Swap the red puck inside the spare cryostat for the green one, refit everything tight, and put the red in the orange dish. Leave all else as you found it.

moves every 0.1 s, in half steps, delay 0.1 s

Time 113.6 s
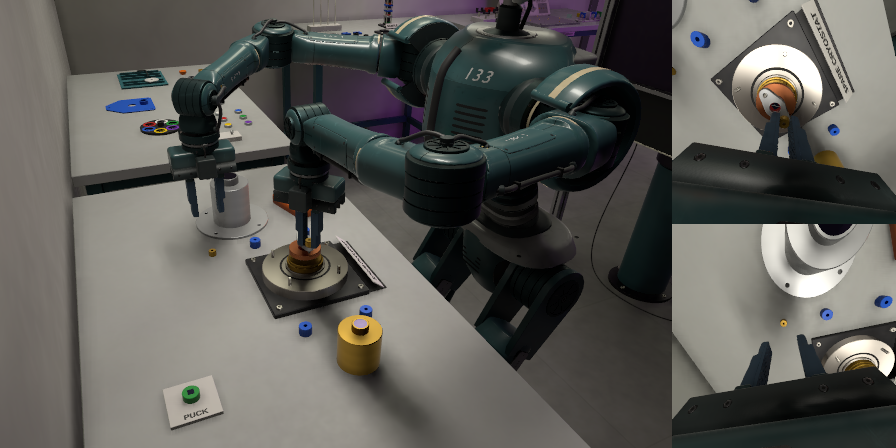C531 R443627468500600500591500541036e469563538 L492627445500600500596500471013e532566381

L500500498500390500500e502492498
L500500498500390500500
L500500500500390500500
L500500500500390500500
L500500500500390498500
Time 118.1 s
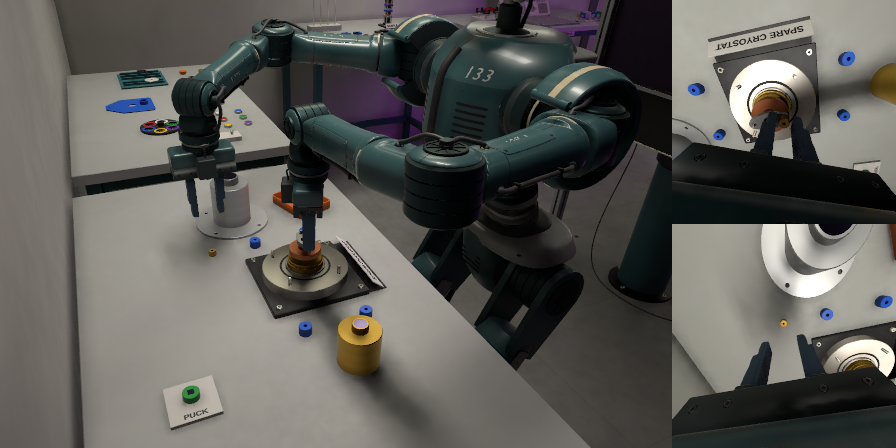C531 R443627468500600500591500541036e469563538 L492627445500600500490500401021e532566381

L500500500500512500478
L500500500500454500500
L500500500500410500500e502494498
L500500500500392500500
L500500500500390500500
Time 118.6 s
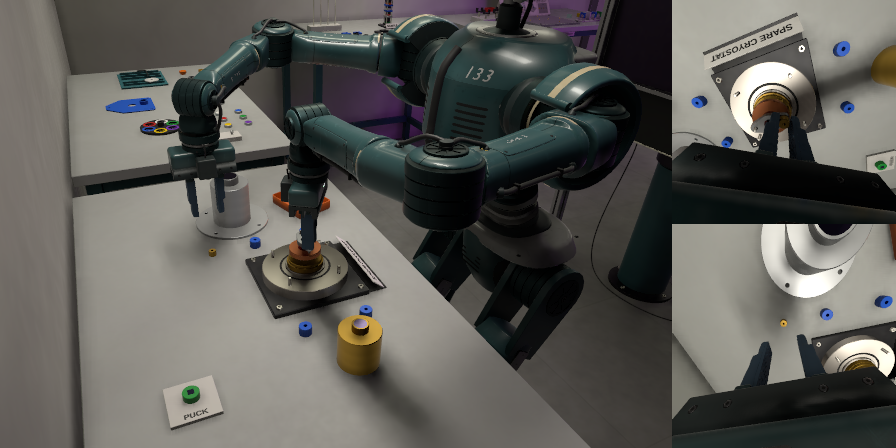C531 R443627468500600500591500541036e469563538 L492627445500600500496500400014e532566381

L500500500500388500500
L500500500500386500500
L500500500500386500500
L500500500500388500500e500494500
L500500500500386500500
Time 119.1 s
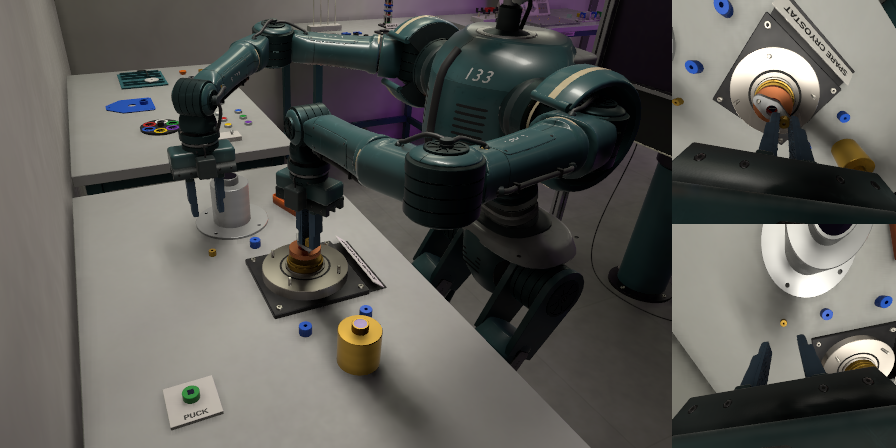C531 R443627468500600500591500541036e469563538 L492627445500600500584500446014e532566381

L500500500500388500500
L500500500500388500500
L500500500500388500500
L500500500500388500500e502492498
L500500500500388500500
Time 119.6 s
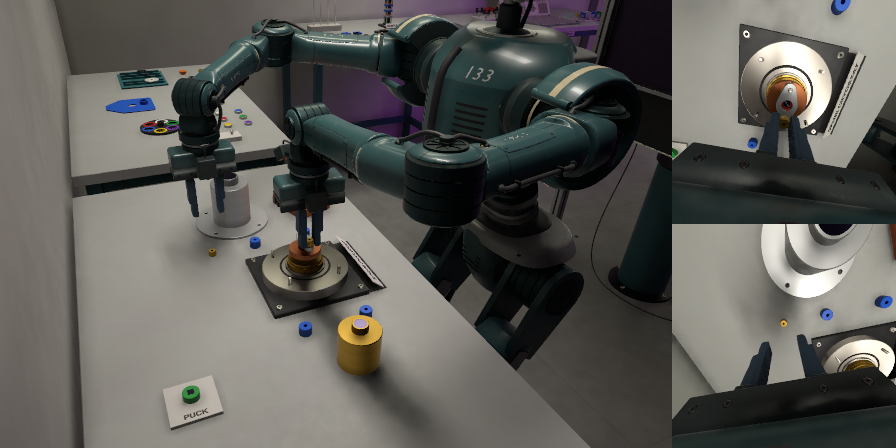C531 R443627468500600500591500541036e469563538 L492627445500600500589501546014e532566381

L500500500500388500500
L500500500500388500500
L500500500500388500500
L500500500500388500500
L500500500500388500500e502492498
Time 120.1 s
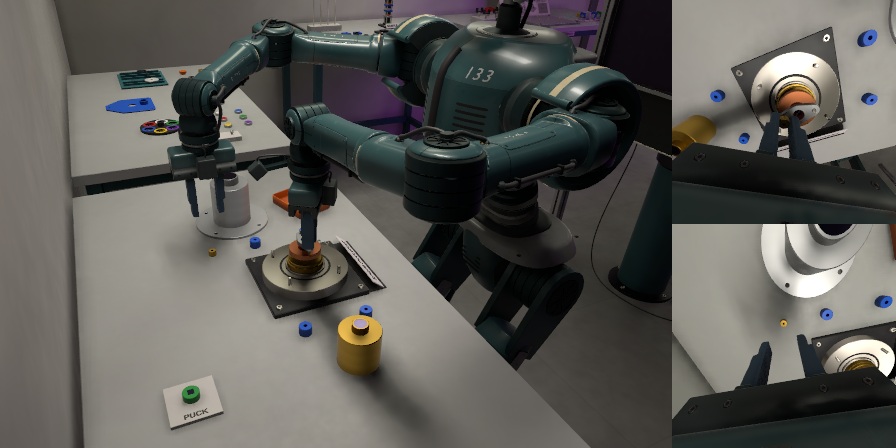C531 R443627468500600500591500541036e469563538 L492627445500600500505500600014e532565382

L500500500500390500500
L500500500500388500500
L500498500500388500500
L500500500500386500500
L500500500500396500500
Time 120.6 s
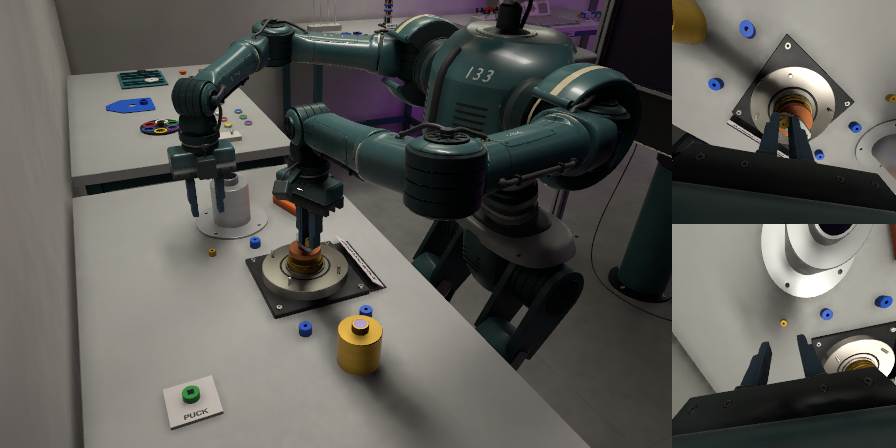C531 R443627468500600500591500541036e469563538 L492627445500600500417500555014e532564382

L500500500500434500500
L500500500500476500500
hold
hold
L500500500500502500510
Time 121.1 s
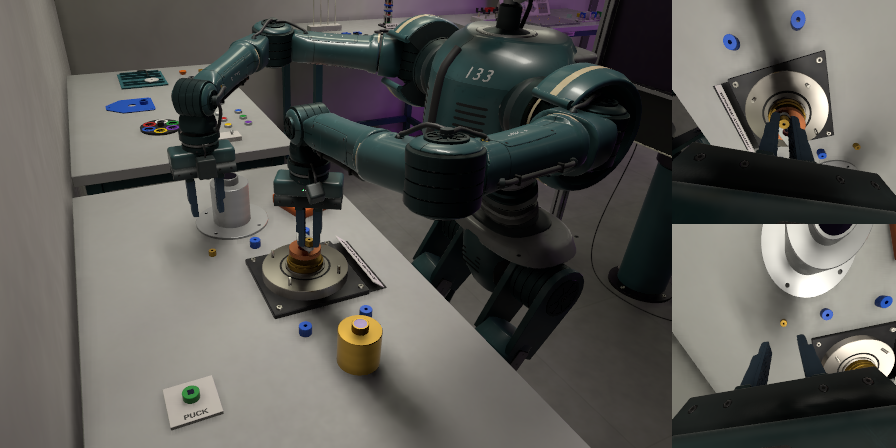C531 R443627468500600500591500541036e469563538 L492627445500600500400500508014e532564382

L500500500500512500508
L500500500500550500500e502494498
L500500500500590500500
L500498500500608500500
L500500500500610500500
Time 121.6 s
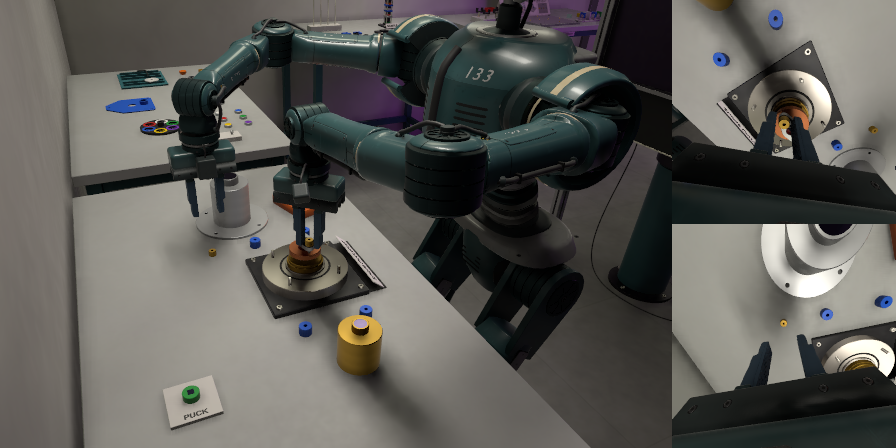C531 R443627468500600500591500541036e469563538 L492627445500600500414500552022e532563382

L500500498500612500500
L500500500500612500500
L500500500500612500500
L500500500500612500500
L500500500502612500500
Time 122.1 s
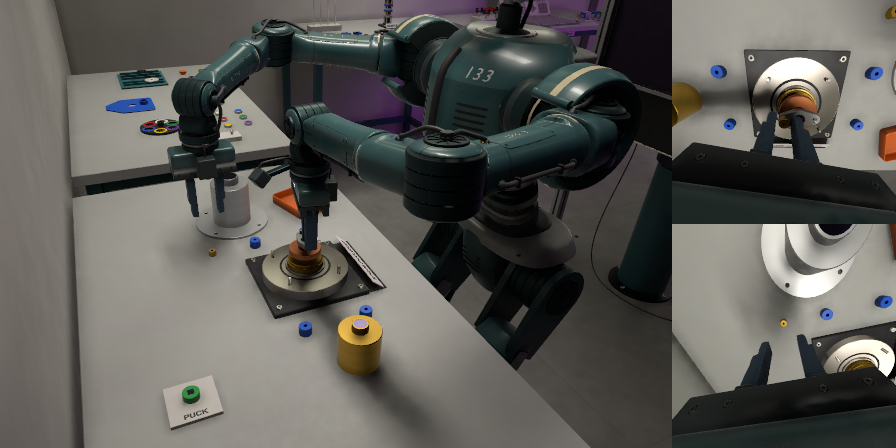C531 R443627468500600500591500541036e469563538 L492627445500600500491500600022e532564382

L500500500502612500500
L498500500500612500500
L498500500500612500500e500496500
L500500500500614500500
L500500500500612500500
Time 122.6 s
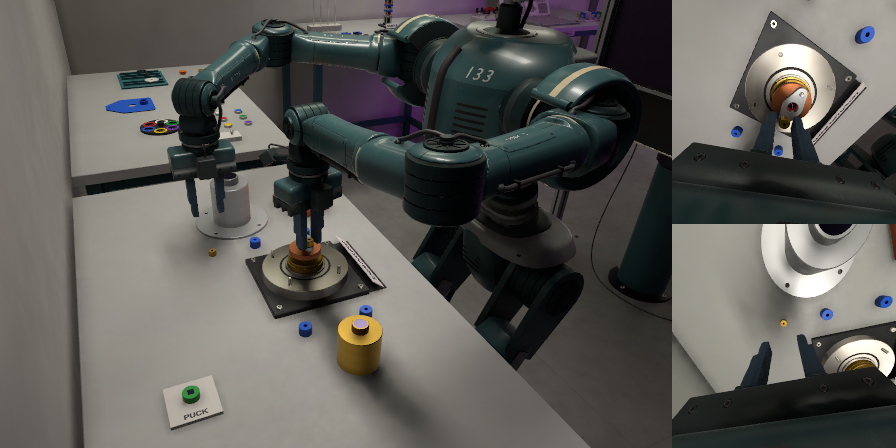C531 R443627468500600500591500541036e469563538 L492627445500600500581500558022e532565381

L500500500500612500500
L500500500500612500500
L500500500500612500500
L500500500502612500500
L500500500502612500500
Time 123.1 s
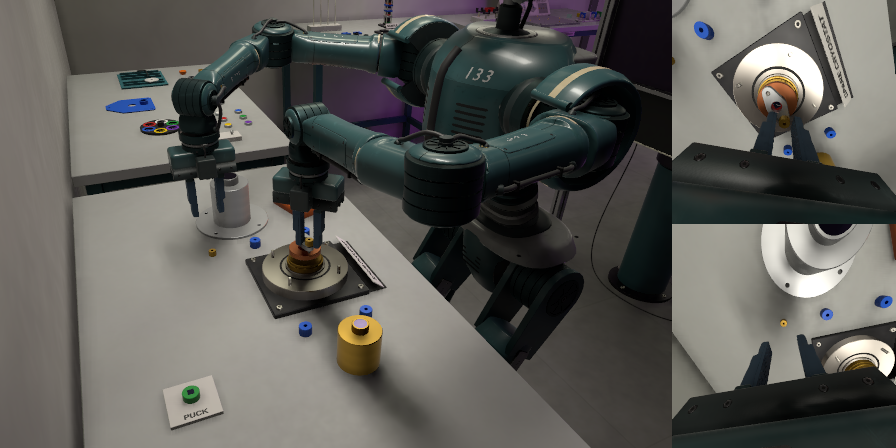C531 R443627468500600500591500541036e469563538 L492627445500600500591500459022e532566382

L500500500500612500500
L500500500500612500500e500494500
L500500500500612500500
L500500500500612500500
L502502500500606500500
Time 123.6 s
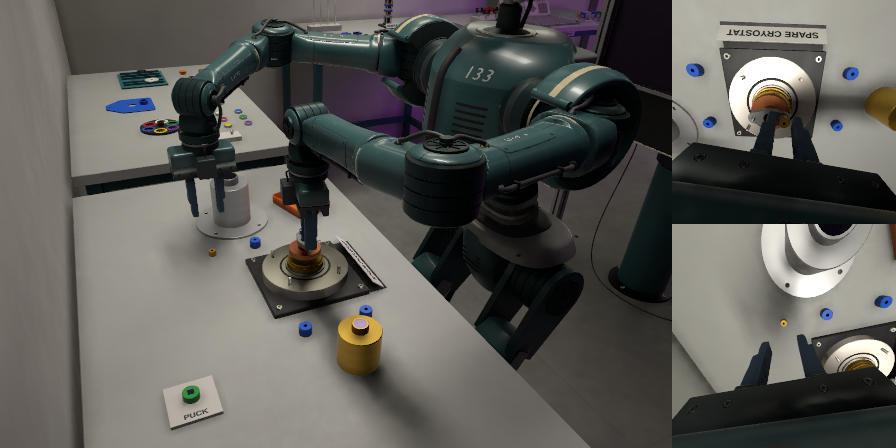C531 R443627468500600500591500541036e469563538 L492627445500600500500500400022e532566381

L500500500500564500500
L500500500500512500478
L500500500500454500500
L500500500500410500500
L500500500500390500500
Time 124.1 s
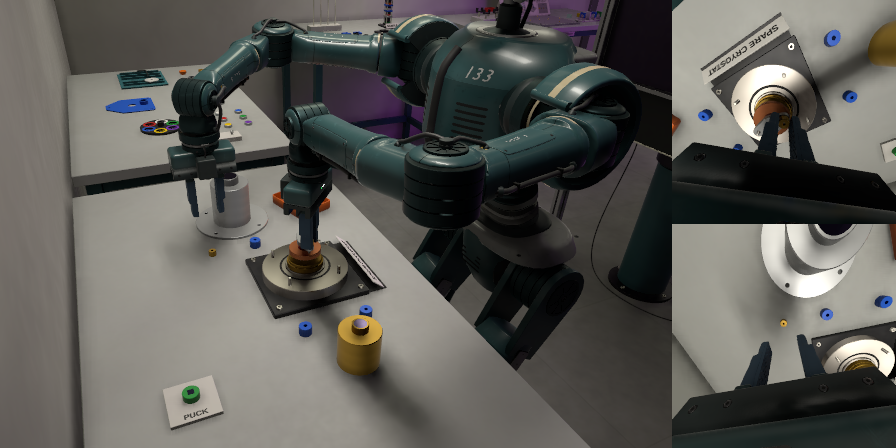C531 R443627468500600500591500541036e469563538 L492627445500600500476500403014e532566381

L500500500500388500500
L500500500500390500500e502492498
L500500500500388500500
L500500500500388500500
L500500500500388500500
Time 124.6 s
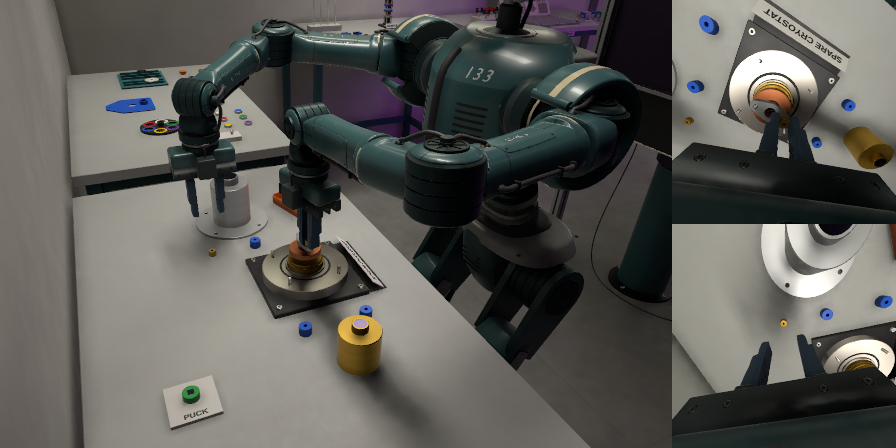C531 R443627468500600500591500541036e469563538 L492627445500600500578500437014e532566381

L500500500500388500500
L500500500500386498500
L500500500500388498500
L500500500498386500500e500492500
L500500500498388500500
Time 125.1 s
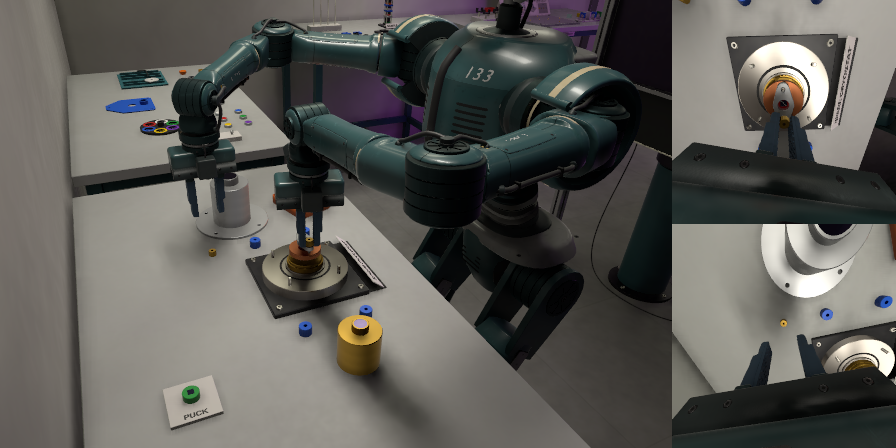C531 R443627468500600500591500541036e469563538 L492627445500600500596500526014e532566381

L500500500500388500500
L500500500500388500500
L500500500500388500500
L500500500500388500500e502492498
L500500500500388498500
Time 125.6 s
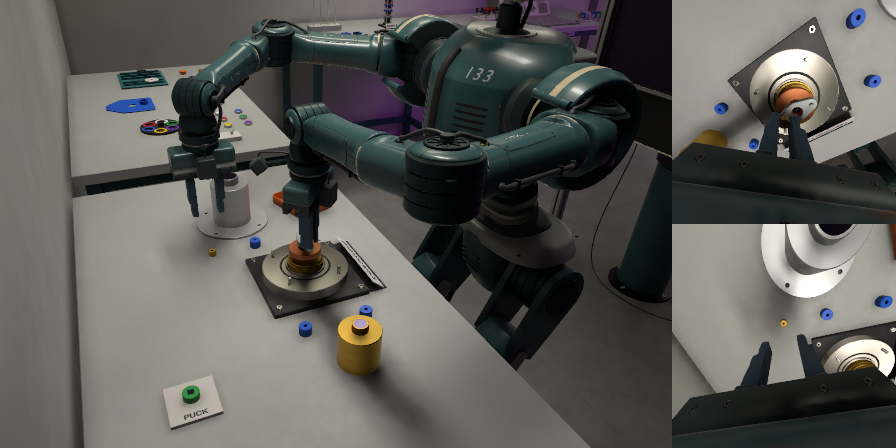C531 R443627468500600500591500541036e469563538 L492627445500600500526500597014e532565381

L500500500500388498500
L500500500500390500500
L500500500500386500500
L500500500500388500500
L500500500500388500500e498490504
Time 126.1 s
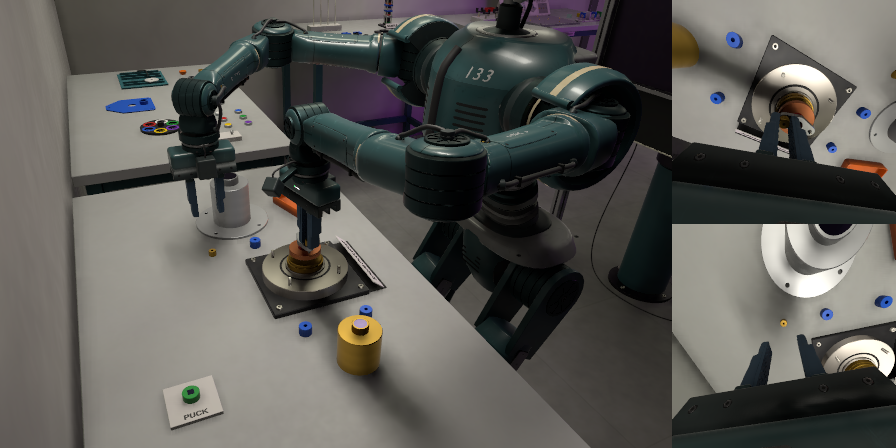C531 R443627468500600500591500541036e469563538 L492627445500600500430500571014e532564381

L500500500500396500500
L500500500500434500500
hold
L500500500500496500500
hold
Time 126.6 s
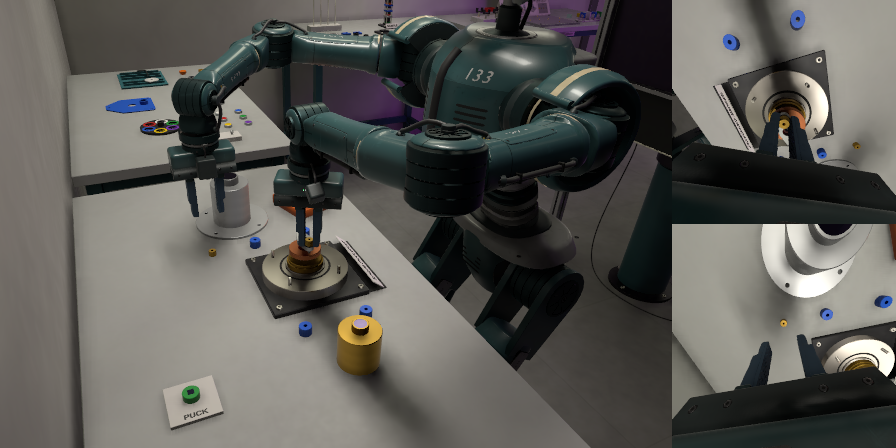C531 R443627468500600500591500541036e469563538 L492627445500600500400500508014e532563382

hold
L500500500500502500510
L500500500500512500508
L500500500500548500500
L500500500500586500500
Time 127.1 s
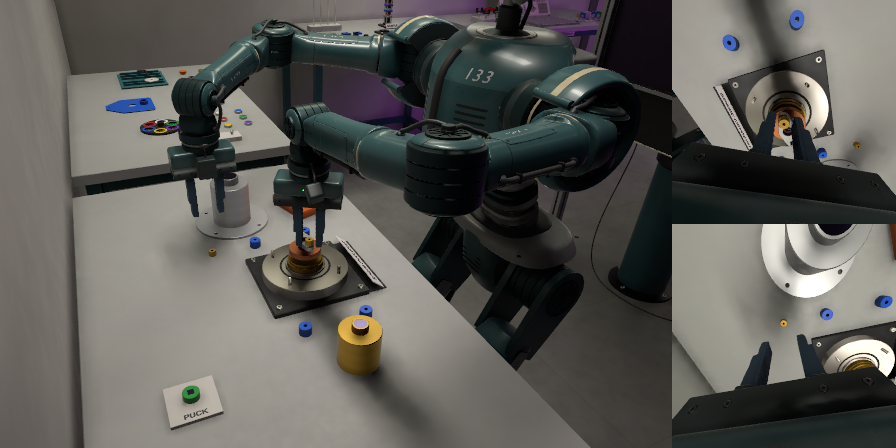C531 R443627468500600500591500541036e469563538 L492627445500600500401500511022e532563382

L500500500500602500500
L500500498500604500500
L500500498500608500500
L500500500500606500500
L500500500500606500500
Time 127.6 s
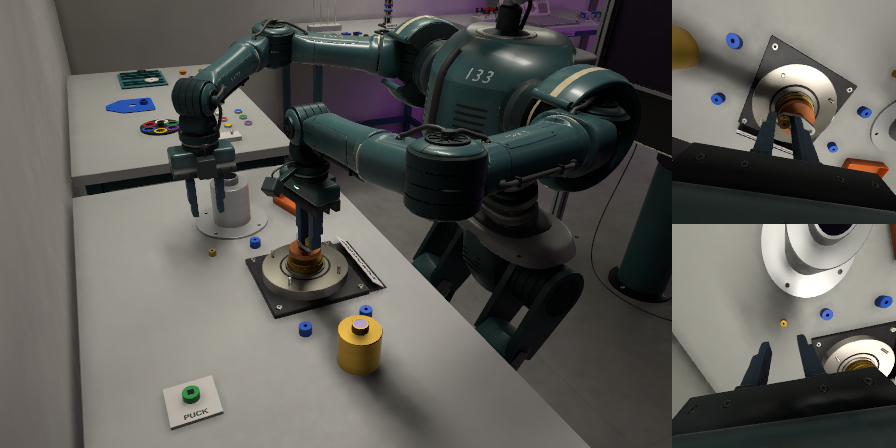C531 R443627468500600500591500541036e469563538 L492627445500600500456500590022e532564381

L500500500500606500500
L500500500500608500500e500496500
L500500500500608500500
L500500502502608500500
L500500502502606500500
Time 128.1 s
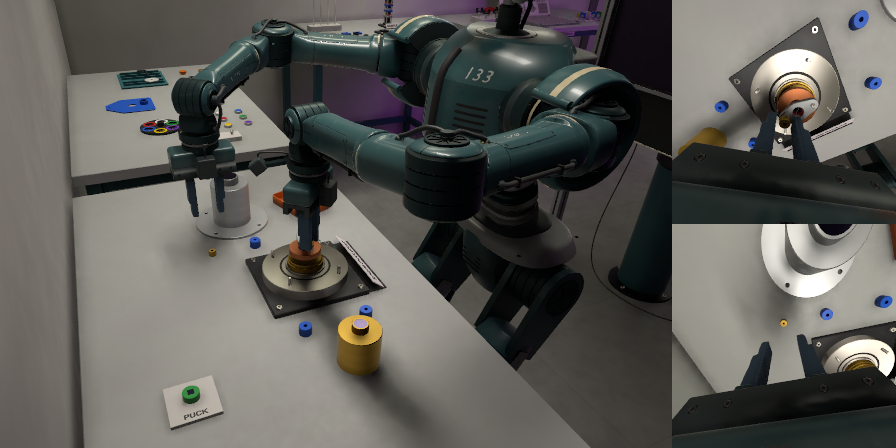C531 R443627468500600500591500541036e469563538 L492627445500600499543500590022e532564382

L500500500500608500500
L500500500500606502500
L500500500500606500500
L500500498500608500500
L500500500500608500500
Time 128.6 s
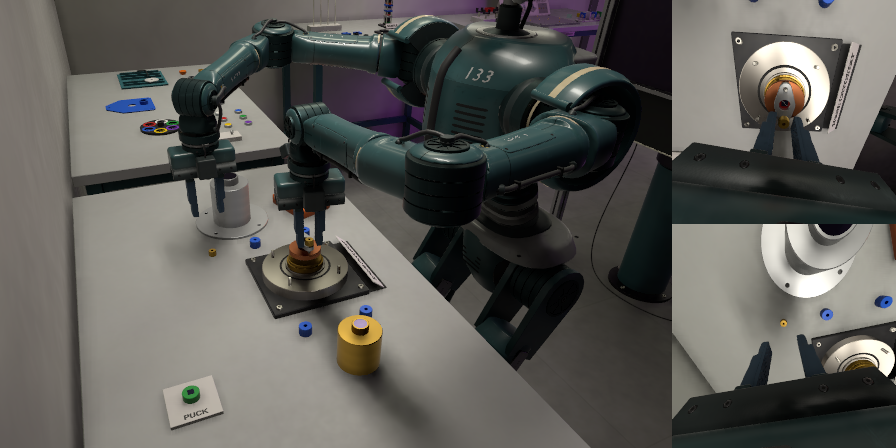C531 R443627468500600500591500541036e469563538 L492627445500600500599500514022e532566381

L500500500500606500500e500496500
L500500500500608500500
L500500500500606500500
L500500500500606500500
L500500500500600500500
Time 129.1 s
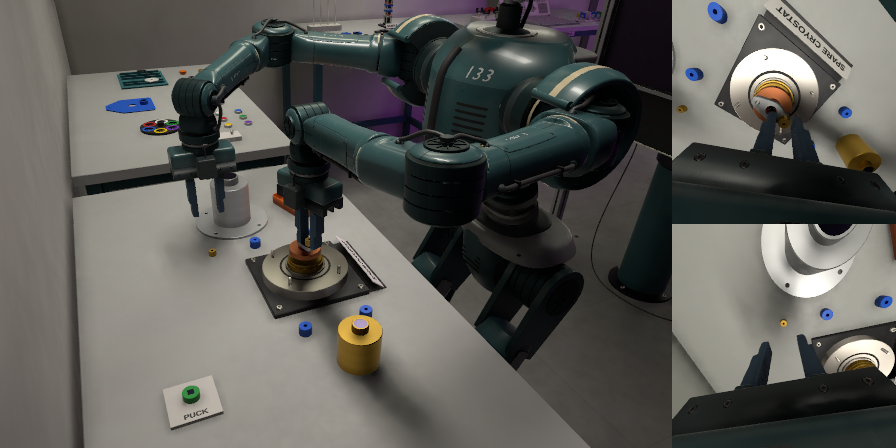C531 R443627468500600500591500541036e469563538 L492627445500600500566500425022e532566381

L500500500500562500500
L500500500500512500478
L500500500500456500500
L500500500500414500500
L500500500500396500500
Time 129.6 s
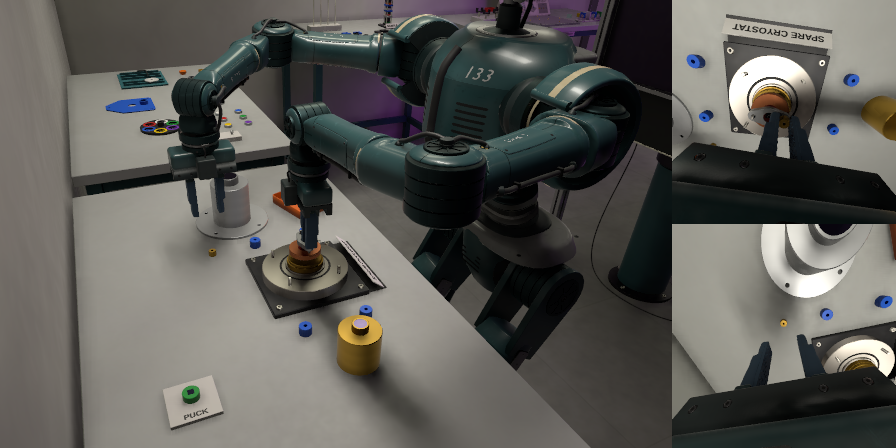C531 R443627468500600500591500541036e469563538 L492627445499600500537500407014e532566381

L500500500500394500500e500496500
L500500500500392500500
L500500500500392500500
L500500500500394500500e502494498
L500500500500394500500
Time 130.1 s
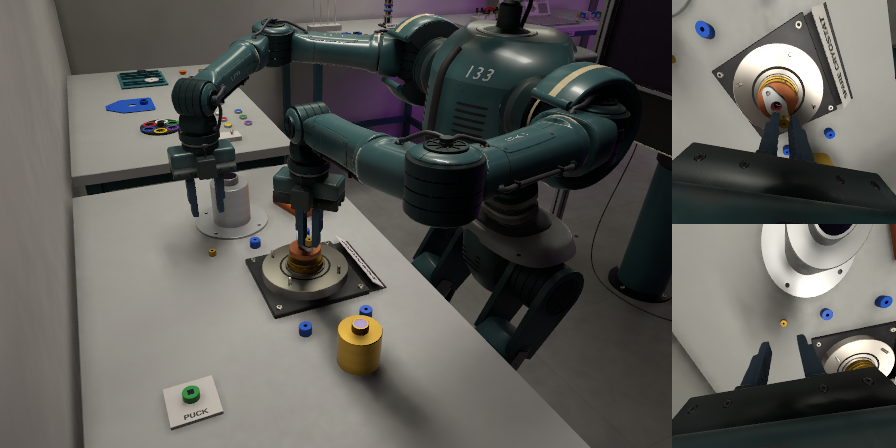C531 R443627468500600500591500541036e469563538 L492627445500600500598500480014e532566381

L500500500500394500500
L500500500500392500500
L500500500500392500500
L500500500500394500500
L500500500500394500500e502492498
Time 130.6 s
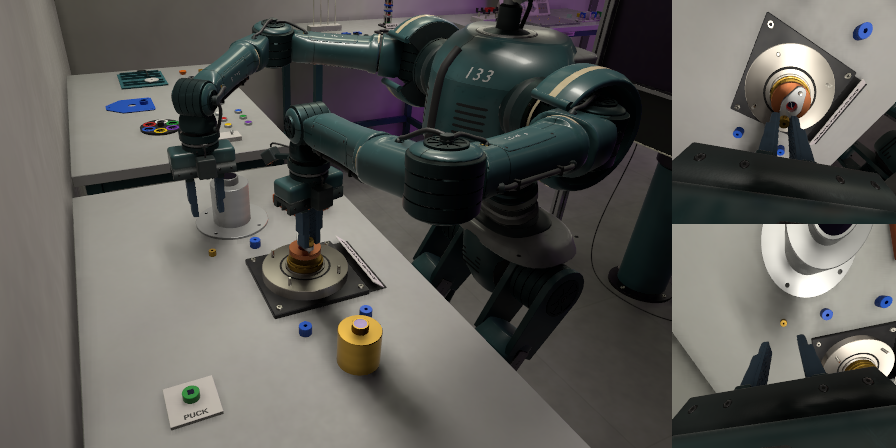C531 R443627468500600500591500541036e469563538 L492627445500600500570500571014e532565381

L500500500500392500500
L500500500500392500500
L500500500500392500500
L500500500500392500500
L500500500500392500500
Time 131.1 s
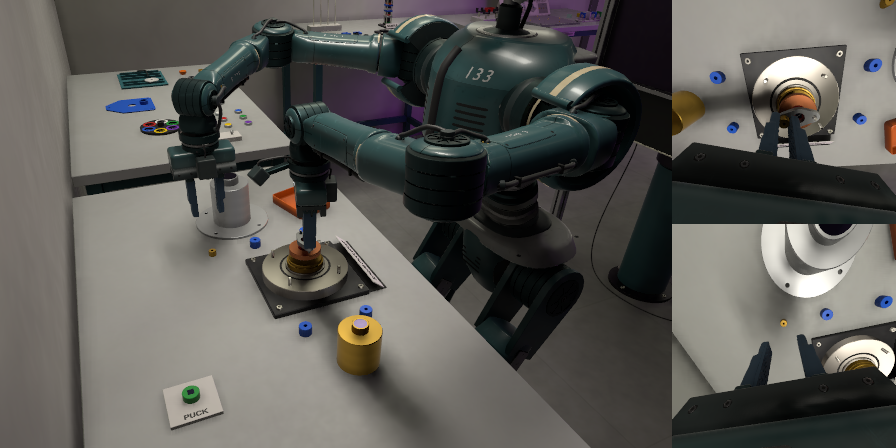C531 R443627468500600500591500541036e469563538 L492627445500600500469500595014e532564382

L500498500500394500500
L500498500500394500500e498490504
L500496500500394500500
L500494500500400500500
L500496500500438500500
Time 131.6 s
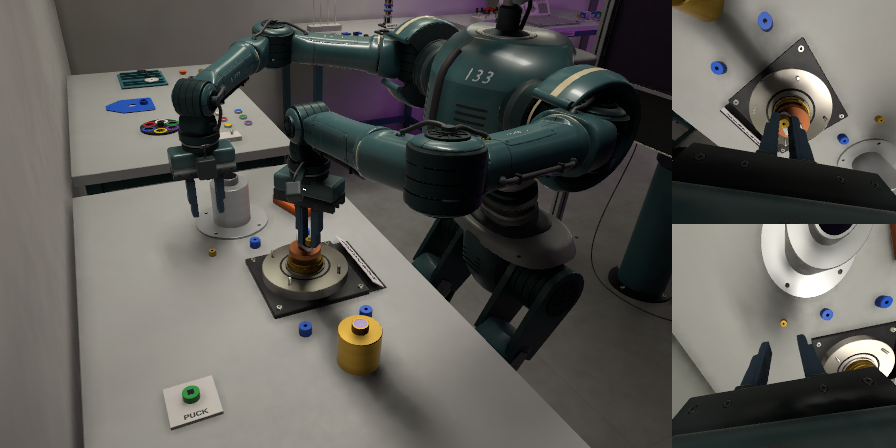C531 R443627468500600500591500541036e469563538 L492627445500600500406500535014e532563382

L500500500500476500500
hold
hold
L500494498
L500486496
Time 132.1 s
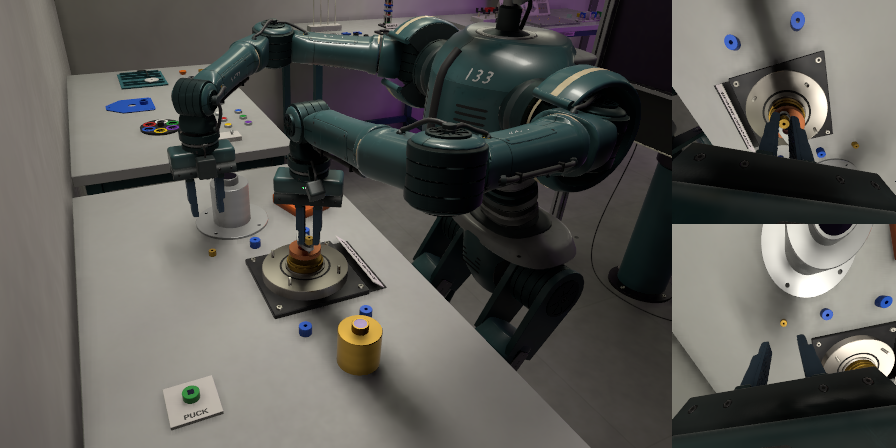C531 R443627468500600500591500541036e469563538 L492626445499600500400499508014e532562382

L494480482
L489480465
L483490439
L477506422
L476526414
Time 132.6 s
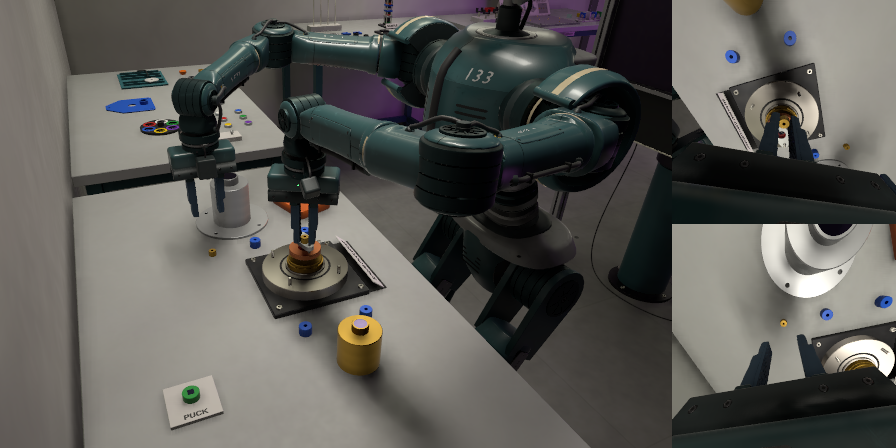C531 R443627468500600500591500541036e469563538 L490622438499600500400499508014e536561378

L474540412
L476550414
L476554416
L477556420
L479554426
